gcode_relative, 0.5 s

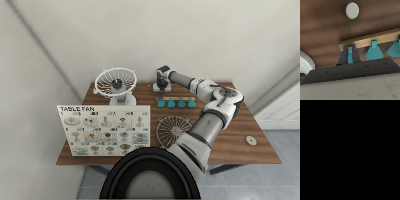R 787 -78 43, 0 0 -100, 0 -100 0, 13. Base. Head 0 52. Camera 246 0 697, 62 0 -78, 0 -100 0

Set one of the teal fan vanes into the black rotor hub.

G91 G1 X-2.9 Y16.4 Z59.5 A0.0 B-0.1 C4.8 S0.0
